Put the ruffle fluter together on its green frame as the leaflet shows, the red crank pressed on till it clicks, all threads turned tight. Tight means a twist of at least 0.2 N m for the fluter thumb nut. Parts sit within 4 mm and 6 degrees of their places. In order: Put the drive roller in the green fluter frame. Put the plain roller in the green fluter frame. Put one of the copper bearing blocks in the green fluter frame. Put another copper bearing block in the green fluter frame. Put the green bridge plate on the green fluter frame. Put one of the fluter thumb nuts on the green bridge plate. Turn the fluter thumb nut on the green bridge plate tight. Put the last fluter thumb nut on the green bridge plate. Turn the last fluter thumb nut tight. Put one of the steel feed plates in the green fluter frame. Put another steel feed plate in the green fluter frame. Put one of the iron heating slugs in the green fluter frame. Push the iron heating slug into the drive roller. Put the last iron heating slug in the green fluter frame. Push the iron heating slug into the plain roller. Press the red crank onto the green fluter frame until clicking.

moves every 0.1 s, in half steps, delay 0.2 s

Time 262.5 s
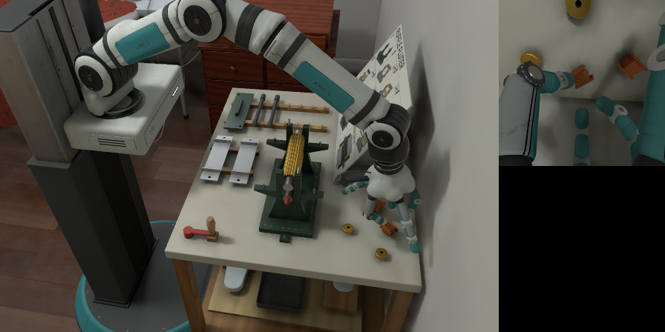C542 R571690423517599500585485551042t500470646i610464632m516523646r483523646l390464632e476584461

R503522499i503499497l498499498
R505544498l496499496
R506550500
R504542499
R502522501l497499497
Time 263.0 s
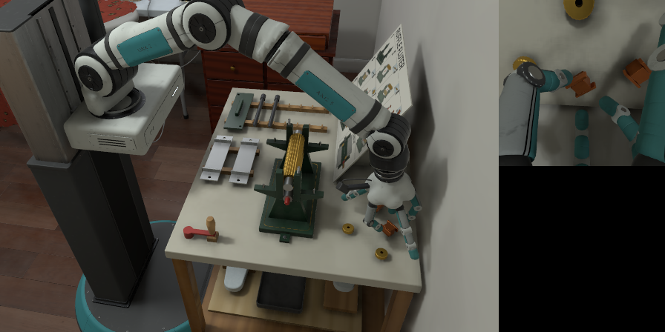C542 R572697423517599500585485551046t500469647i611464630m518525647r482525647l390464632e478587460

hold
R497498501
hold
Rl496499496
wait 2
R499498502
